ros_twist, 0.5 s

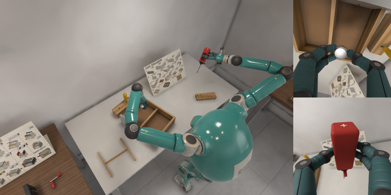R 485 -377 423, 93 26 -26, 17 -93 -34, 34, tips 0 -22 142, 12 29 148, -12 30 148. L 520 224 233, 1 -13 -99, 92 39 -4, 20, tips 0 18 144, 12 -20 146, -12 -19 146. Base. Camera -144 668 1403, 48 -36 -80, -61 -79 -2

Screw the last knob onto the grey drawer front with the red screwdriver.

right_twist: {linear: {x: 0.059, y: 0.094, z: -0.108}, angular: {x: 1.02, y: 0.44, z: -0.22}}
right_gripper: {position: 0.020}
right_thumb: {thumb_x: 0.000, thumb_y: 0.000, thumb_z: 0.000}
right_index: {index_x: 0.000, index_y: 0.000, index_z: 0.000}
right_middle: {middle_x: 0.000, middle_y: 0.000, middle_z: 0.000}
left_twist: {linear: {x: 0.028, y: 0.129, z: 0.111}, angular: {x: -0.51, y: 0.17, z: 1.07}}
left_gripper: {position: 0.005}
left_thumb: {thumb_x: 0.000, thumb_y: 0.000, thumb_z: 0.000}
left_index: {index_x: 0.000, index_y: 0.000, index_z: 0.000}
left_middle: {middle_x: 0.000, middle_y: 0.000, middle_z: 0.000}
cmd_vel: {linear: {x: 0.000, y: 0.000}, angular: {z: 0.000}}
